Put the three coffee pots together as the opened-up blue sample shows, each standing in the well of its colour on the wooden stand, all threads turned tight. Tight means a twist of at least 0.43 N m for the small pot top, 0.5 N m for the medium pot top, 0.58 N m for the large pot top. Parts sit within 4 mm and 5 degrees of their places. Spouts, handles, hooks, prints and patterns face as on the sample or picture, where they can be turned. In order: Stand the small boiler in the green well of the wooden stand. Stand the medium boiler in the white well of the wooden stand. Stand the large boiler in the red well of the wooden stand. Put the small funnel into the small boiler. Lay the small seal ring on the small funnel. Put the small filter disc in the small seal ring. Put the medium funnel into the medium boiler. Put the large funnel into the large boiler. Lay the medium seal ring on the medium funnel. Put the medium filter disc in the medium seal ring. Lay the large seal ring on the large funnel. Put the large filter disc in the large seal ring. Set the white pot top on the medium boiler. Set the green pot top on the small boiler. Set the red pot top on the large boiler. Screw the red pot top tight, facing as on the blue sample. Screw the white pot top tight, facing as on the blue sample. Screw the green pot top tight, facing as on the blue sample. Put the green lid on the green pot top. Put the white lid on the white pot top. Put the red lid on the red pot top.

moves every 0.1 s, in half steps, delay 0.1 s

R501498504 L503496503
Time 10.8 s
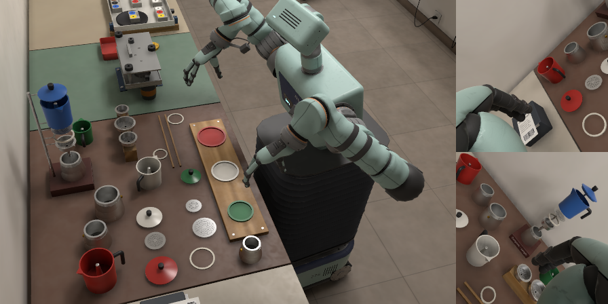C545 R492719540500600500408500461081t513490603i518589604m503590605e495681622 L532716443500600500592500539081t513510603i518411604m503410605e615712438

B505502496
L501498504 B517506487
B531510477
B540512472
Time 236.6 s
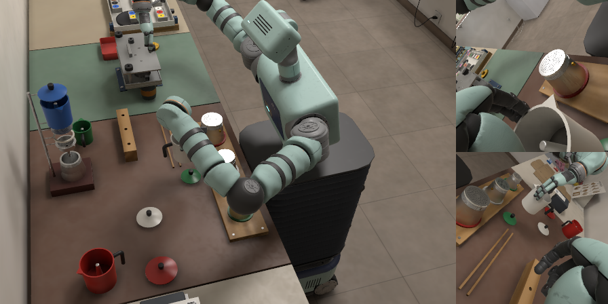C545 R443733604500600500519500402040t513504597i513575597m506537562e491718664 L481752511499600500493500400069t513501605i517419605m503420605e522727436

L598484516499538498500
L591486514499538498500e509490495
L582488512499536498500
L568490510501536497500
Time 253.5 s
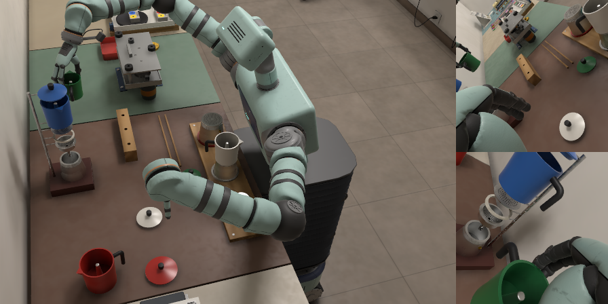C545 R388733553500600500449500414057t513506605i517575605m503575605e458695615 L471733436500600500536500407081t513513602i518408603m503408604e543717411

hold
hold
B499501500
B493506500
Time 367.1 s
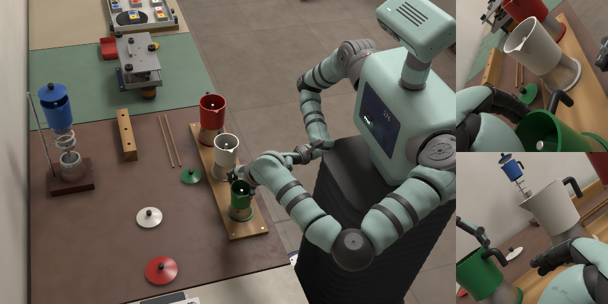C545 R547777498459519411409500541080t513493604i518585605m503586605e586764599 L523767475500600500565500424056t514494605i517426606m504425605e580725397

Lt500501500i500499500m500499500e503512503
L502496499t500501500i500498500m500498500
L502494499t500501500i500498500m500498500e501510504
L503492501t500503499i500496500m500496500
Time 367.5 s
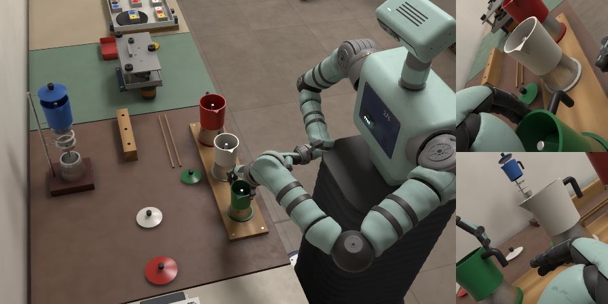C545 R547777498459519411409500541080t513493604i518585605m503586605e586764599 L523767475500600500565500424061t514497605i518423605m503423605e580727398

L503488501t499511499i500489499m500491500
L502480499t499514498i500487497m500487499
L502468499t499509500i500492498m500491500
L503460501500502500500t499503500i500499500m500497500
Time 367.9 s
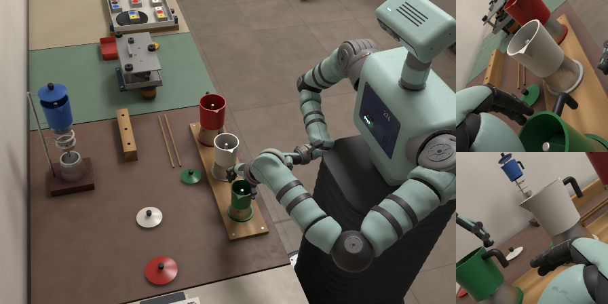C545 R547777498459519411409500541080t513493604i518585605m503586605e586764599 L523765475500600500565500424080t513506604i518412605m503415605e580727398

L503470501500514500500i500501500m500502500
L502486499500532500500t500498501i500501501m500503500
L502496499500552500500
L502498499500568500500
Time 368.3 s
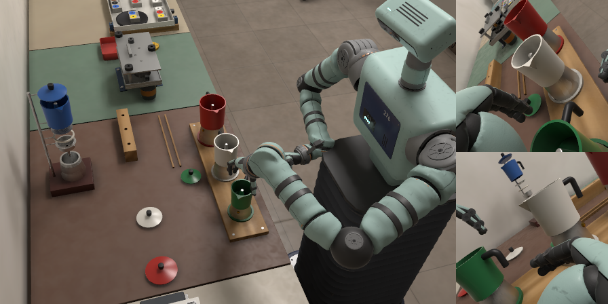C545 R548777498459519411409500541080t513493604i518585605m503586605e586764599 L523759475500600500555500417081t513509604i518412605m503412605e579723398

L502498499500574500500
L503498501500576500500
L503496501500578500500
L503496501500578500500
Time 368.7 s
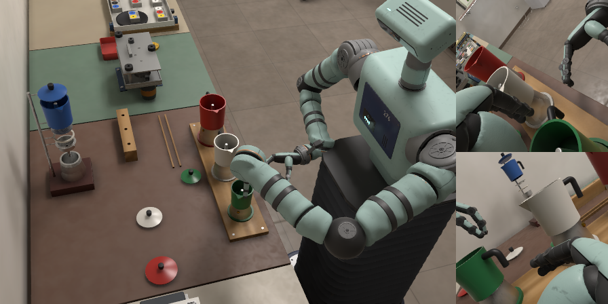C545 R547777498459519411409500541080t513493604i518585605m503586605e586764599 L523759475500600500504500400081t513508604i518415606m503413605e574719403

L502496499500576500500
L502496499501576502500
L503498501501578502500
L503498501498576501500
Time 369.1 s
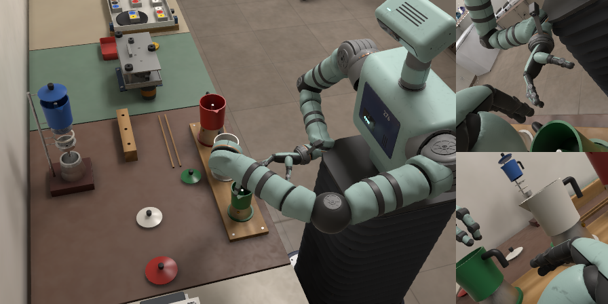C545 R547777498459519411409500541080t513493604i518585605m503586605e586764599 L523759475500600501447501415081t513508604i518415606m503413605e567712415

L502496499498564501500
L502496499501550502500
L502498499501530502500
hold
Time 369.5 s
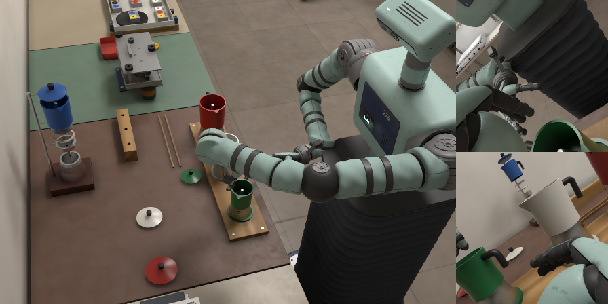C545 R547777498459519411409500541080t513493604i518585605m503586605e586764599 L523759475500600501414501450081t513508604i518415606m503413605e562705430

hold
hold
L504496499
L504500499
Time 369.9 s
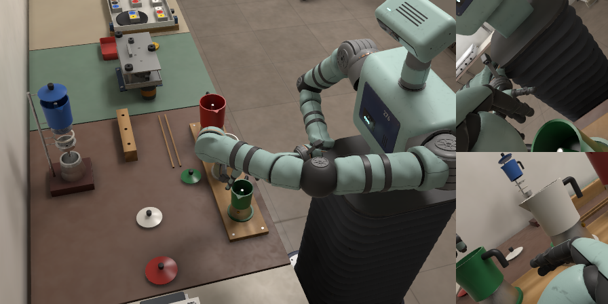C545 R547777498459519411409500541080t513493604i518585605m503586605e586764599 L522759475500600501411500454081t513508604i518415606m503413605e562704431

L503512497
L503522497
L503526497498500501500
L503522497t500496501i500501500m500505500
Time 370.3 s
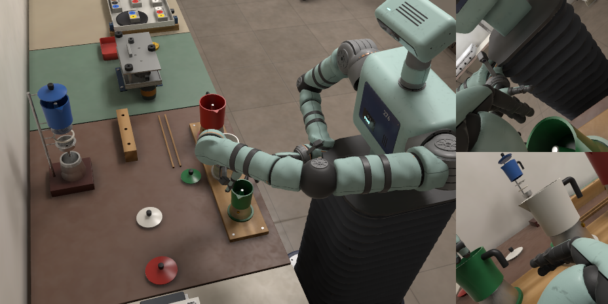C545 R547777498459519411409500541080t513493604i518585605m503586605e586764599 L522762475500600501411500454081t513508604i518415606m503413605e562706432

L504514499i500502500
L504508499t500496500i500501499m500505500
Lt500496500i500499499m500505500
L504500499i500493498m500505500
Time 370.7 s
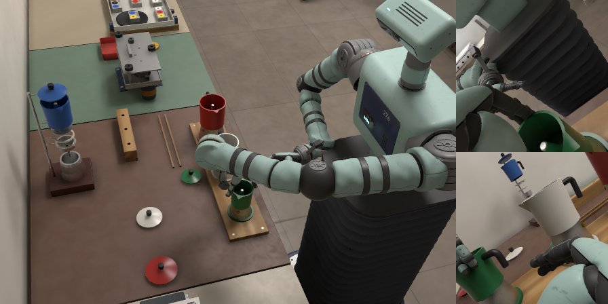C545 R547777498459519411409500541080t513493604i518585605m503586605e586764599 L522766475500600500411500454073t513504605i517420607m503418605e562708432

L502502499t500499500m500505500
Lt500499499m500505500
Lt500498499m500505500
Lt500497499m500501500
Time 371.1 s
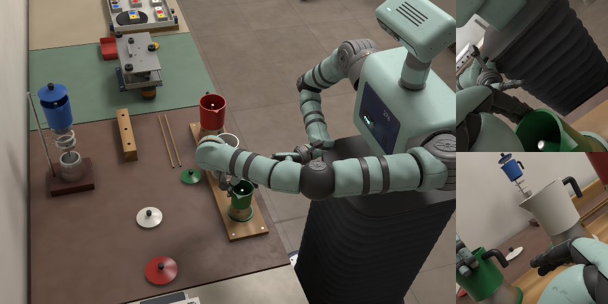C545 R547777498459519411409500541080t513493604i518585605m503586605e586764599 L522767475500600500411500454070t513501605i517415605m503424605e562708433

Lt500495500m500499500
Lt500494500m500499500
Lt500494501
Lt500496500i500501500m500501500
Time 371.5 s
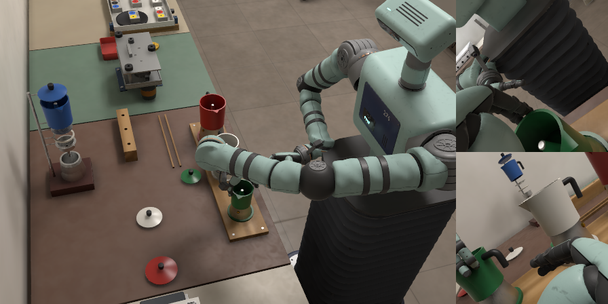C545 R547777498459519411409500541080t513493604i518585605m503586605e586764599 L522767475500600500411500454066t513497604i517414605m503423605e562708433

Lt500487500i500507502m500505500
Lt501478498i500513502m500509499
Lt501474497i500513502m500510499
Lm500512499
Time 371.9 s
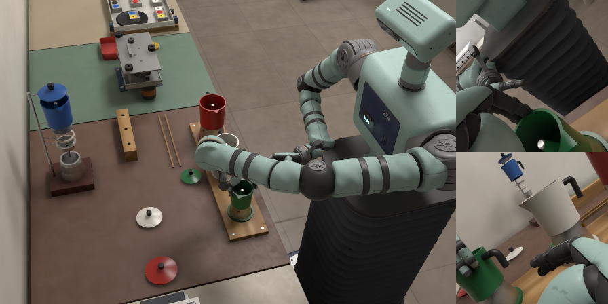C545 R547777498459519411409500541080t513493604i518585605m503586605e586764599 L522767475500600500411500454060t513494605i517419607m503424605e562708433

Lt501475496i500510501m500513498
hold
L504498499500496500500
L504496499500486500500
L504496499502474499500
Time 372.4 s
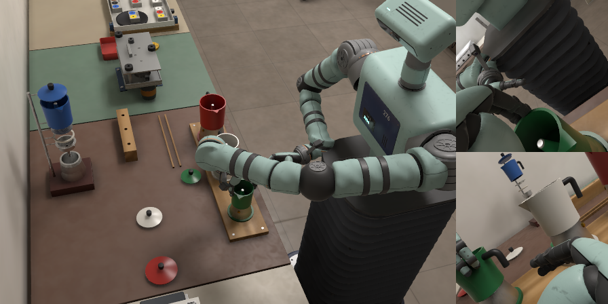C545 R547777498459519411409500541080t513493604i518585605m503586605e586764599 L522767475500600499413500451058t513493605i518422607m503424605e562708432

L504496499502462499500
L503498497500454500500
L503496497500452500500
L504496499502454499500e519528454
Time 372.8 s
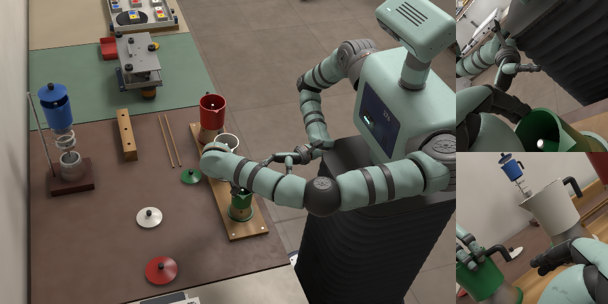C545 R547777498459519411409500541080t513493604i518585605m503586605e586764599 L522767475500600499431499428058t513493605i518422607m503424605e564712424

L502496499502464499500
L502496499500476500500
L504498500500488500500
hold
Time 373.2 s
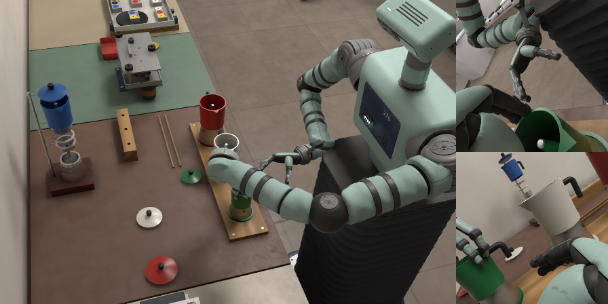C545 R547777498459519411409500541080t513493604i518585605m503586605e586764599 L522767475500600500450500413058t513493605i518422607m503424605e567716416

L502496499
hold
R500496506 Lt500485499i499505501m501508500
R496492523 Lt500497500i500501500m500501500
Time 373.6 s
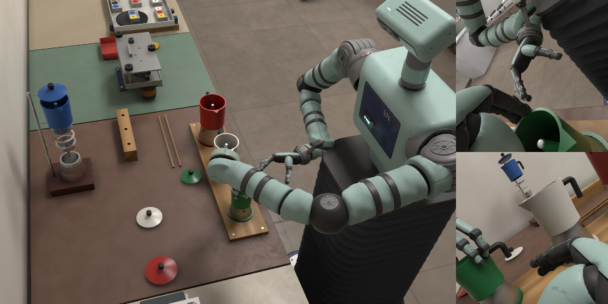C545 R547777498459519411409500541080t513493604i518585605m503586605e586764599 L522767475500600500451500413058t513493605i518422607m503424605e567716415

R489490545 Lt500501500i500499500m500499500
R484488564e481444557 L502494499t500501500m500499500
R481484578 Lt500502500i500499500m500498500
R476480588 L502494499t500502500i500499500m500498500
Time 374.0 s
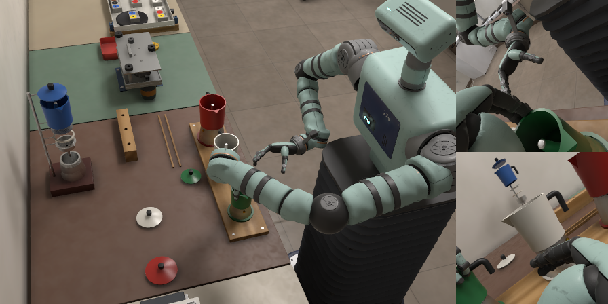C545 R544775510460519411409500541080t513493604i518585605m503586605e584756608 L522767475500600500451500413062t513495605i518419607m503422605e567716415

R474478595 L504490499t500510500i500491497m500493500
R473480598 L504482499t500513499i500485493m500491500
R474480594 L504474499t500510499i500488495m501494500
R477482586 L504464499i500493497
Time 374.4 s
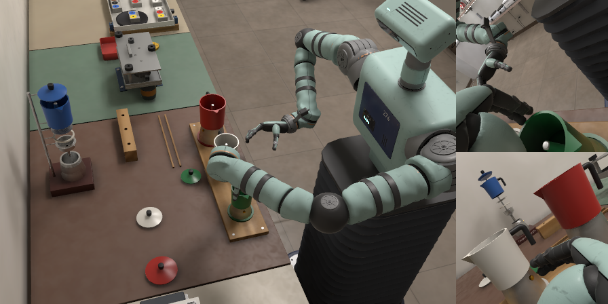C545 R538772532460519410409501541080t513493604i518585605m503586605e582733622 L522764475500600500451500413081t513506604i518411604m503414606e567715415

R481484574 L504454499i500499499
R485486557 L501446497i500501500
R489490538 L502440499t499499500i500501500
R496494517 L504438499i500501500
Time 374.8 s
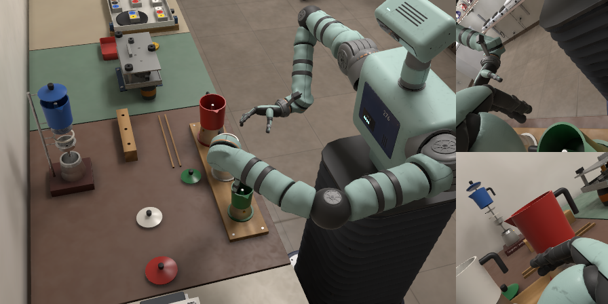C545 R534769547460519410409501541080t513493604i518585605m503586605e583714628 L522754475500600500451500413081t513509604i517412604m504413606e567710414

R501496504 L504440499
L504448499i501500500
L504462499i500499500
L502480499
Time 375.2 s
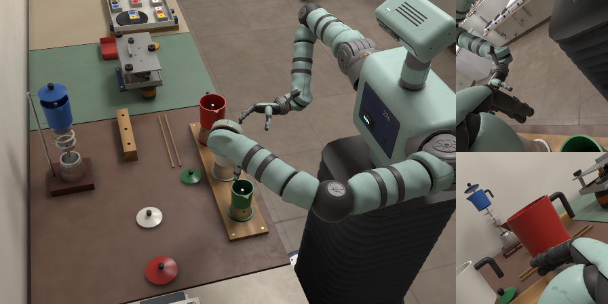C545 R534769548459519411409500541080t513493604i518585605m503586605e583712628 L522742475500600500451500413080t512507604i518416606m504413606e567703413

hold
hold
hold
R501492497499498503500
R495482493497496510500
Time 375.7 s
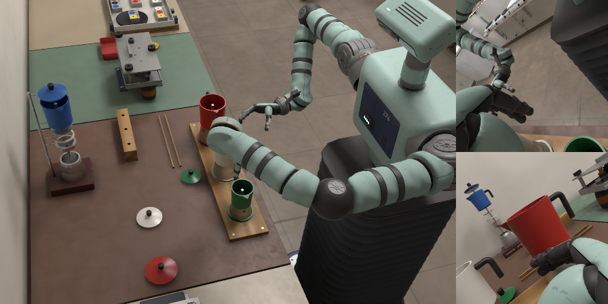C545 R534768548459519411409500541080t513493604i518585605m503586605e583712628 L522741475500600500451500413081t512507604i517414605m504413606e566702414

R489466487494492517500
R484448480491488527500
R481432473488482537500e482500492
R485416467485476544500
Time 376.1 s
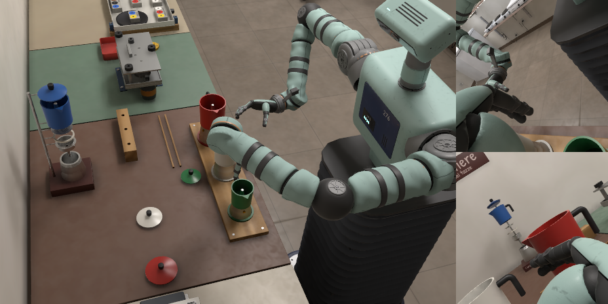C545 R530759545464508407407487535080t513493604i518585605m503586605e582712628 L522741475500600500451500413081t512507604i517414605m504413606e566702414

R495406464484468553500
R507400461484460560500
R519400461486454563500
R535408463491448566500
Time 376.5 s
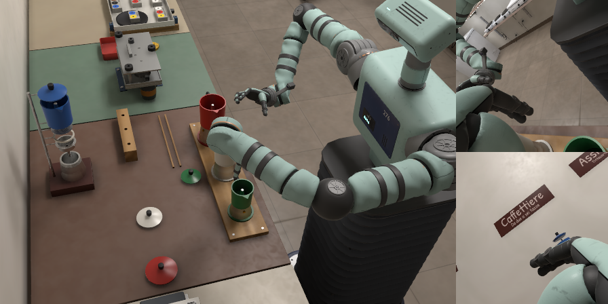C545 R530738537492487401413452513080t513493604i518585605m503586605e578711626 L522741475500600500451500413081t512507604i517414605m504413606e567702414

R547422467498442567500
R552444474509438569500
R551468483520438569500e473496487
R544490492530442568500e476494488
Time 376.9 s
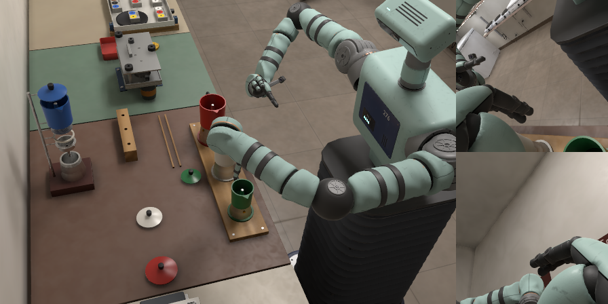C545 R542724530540499409450416479080t513493604i518585605m503585605e572710624 L522741475500600500451500413081t512507604i517414605m504413606e567702414

R527510503542448565500e473490485
R504526511550458564500e473486485
R480532516557470560500e472488483
R459532522560480556500e475488484
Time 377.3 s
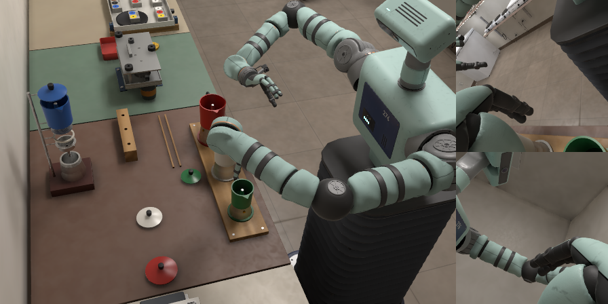C545 R546730532558551436506419441080t513493604i518585605m503585605e567707621 L522741475500600500451500413081t512507604i517414605m504413606e567702413

R440526529559492554500e480490486
R427516534558504551500e482486487
R422506536554512546500e486484490
R424496536545516540500e482488487
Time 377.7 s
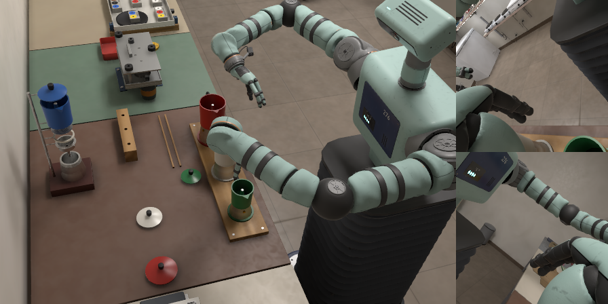C545 R530737541532590471532461414080t513493604i518585605m503585605e563704618 L522741475500600500451500413081t512507604i517414605m504413606e567701414

R427486532537520535500e485490489
R437482531530520529500e491490493
R452482525524518523500e491490493
R469484518517512517500e491496493
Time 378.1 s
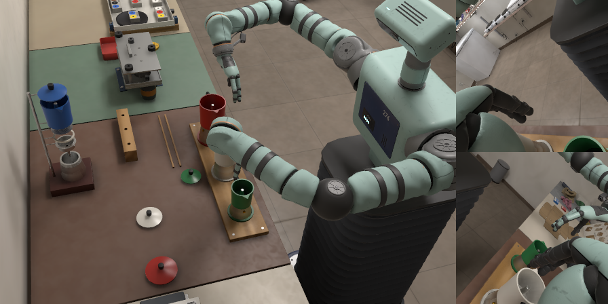C545 R513735549507600494524492403080t513493604i518585605m503585605e560701616 L522741475500600500451500413081t512507604i517414605m504413606e567702413

R483488511511508511500
R494494502
hold
hold
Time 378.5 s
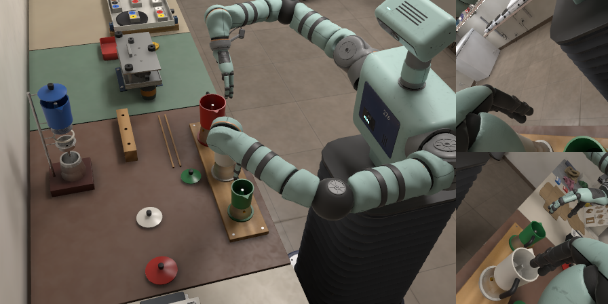C545 R509733551501600500520500402080t513493604i518585605m503585605e560700616 L522741475500600500451500413081t512507604i517414605m504413606e567702413

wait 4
R504496499
hold
hold
Re500496500
Re504472500
Re504456499 Le501502502
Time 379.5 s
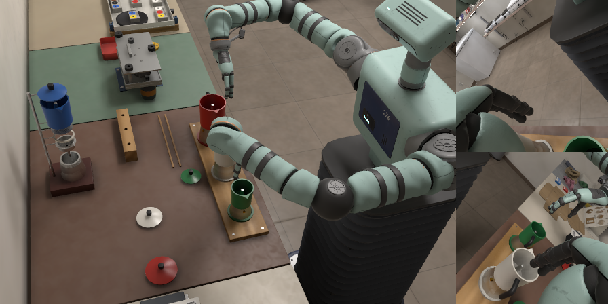C545 R509733551500600500520500402080t513493604i518585605m503585605e560699616 L522741475500600500451500413081t512507604i517414605m504413606e567702413

R504496499e507442497
Re502454493
Re502462493
Re502466493
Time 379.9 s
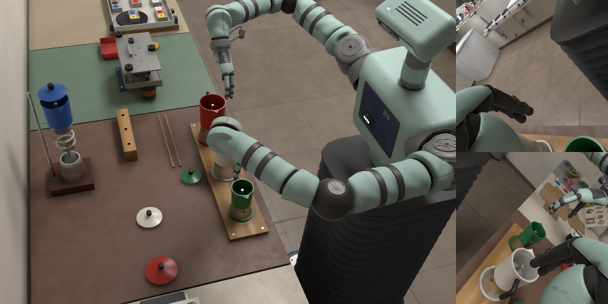C545 R509733551500600500520500402080t513493604i518585605m503585605e561689615 L522741475500600500451500413081t512507604i517414605m504413606e567702413

Re502470493
Re498472490
Re498474490
Re498474490
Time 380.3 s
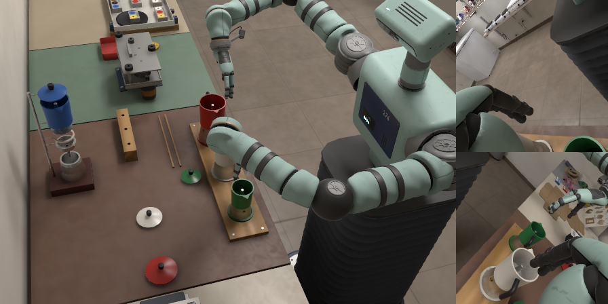C545 R509733551500600500520500402080t513493604i518585605m503585605e562682614 L522741475500600500451500413081t512507604i517414605m504413606e567702413

Re498472488
Re497470486
Re496470484
Re498468484
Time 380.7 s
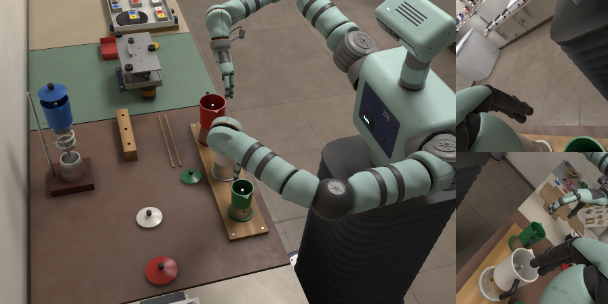C545 R509733551500600500520500402080t513493604i518585605m503585605e562676612 L522741475500600500451500413081t512507604i517414605m504413606e567702413

hold
hold
hold
R494504483500498500500t500503501m500499500 L509494479501488502500
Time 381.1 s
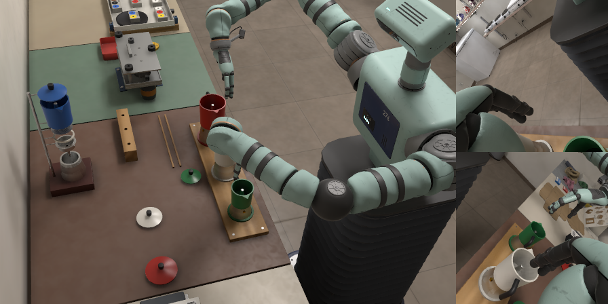C545 R509733551500600500520500402080t513493604i518585605m503585605e562672610 L522741475500600500451500413081t512507604i517414605m504413606e567702413

R483514466t500509500i500495500m500493500 L516492458501478502500
R472522449501498502500t500513500i500490500m500488500 L520492435500476500500
R464526439501498502500i500490500m500488500 L525492420500476500500
R458532430500496500500t500510500i500491500m500488500 L528490410502476499500
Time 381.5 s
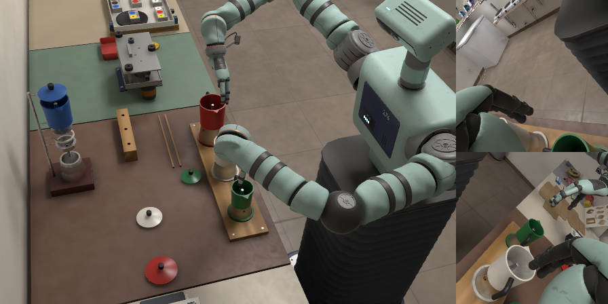C545 R505736545500600500521500402066t513501605i518580606m503579605e556672605 L525740467500600500463499407081t512507604i517414605m504413606e572703403

R454536424t500512500i500490500m500488500e434516422 L531488402501474497500
R451538422499498503500t500506500i500490500m500493500e436522415 L532486400499474498500
R451538422499498503500t500504500i500491500m500495500 L532488400500476500500
R454544424499498503500t500503500m500497500 L532488400500476500500
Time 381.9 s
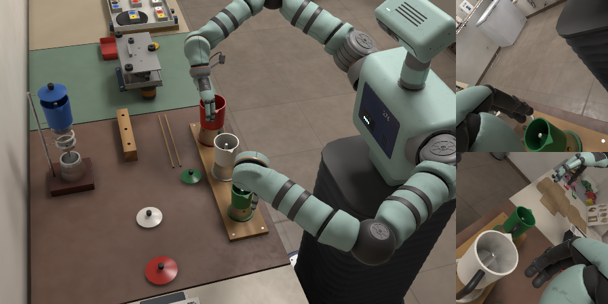C545 R494745529501600500523500403041t513513605i518567606m503565605e542675589 L530738446500600500482500402081t512507604i517414605m504413606e585703386

R456552429499498503500t500504499i500497499 L532486400499476498500
R466568445499498503500t501514498i500492498m500494499 L530488401499476498500
R478582464501498502500t500501500i500499500m500499500 L531488402500476500500
R489584483499498503500i500502500 L531488402497476499500
